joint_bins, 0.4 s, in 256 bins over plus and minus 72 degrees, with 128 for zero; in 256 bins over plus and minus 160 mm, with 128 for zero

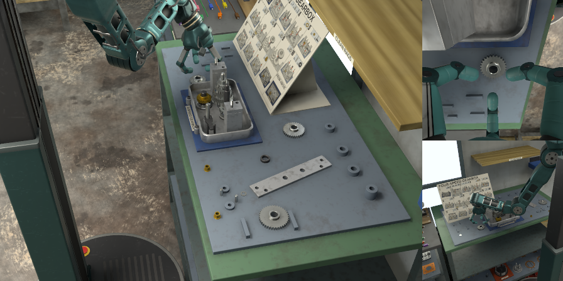R joints -54 20 84 -40 -97 -103, 382 296 922, 0 0 -100, -86 51 0, 45, tips 0 -31 136, 26 15 136, -27 16 137. Torso joints 800. Base. Camera 151 -1169 1941, 14 73 -66, 98 -19 -1

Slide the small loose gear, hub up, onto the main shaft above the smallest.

128 128 122 128 131 133 78 128 128 128 128 128 128 128 128 128 128 128 128 128
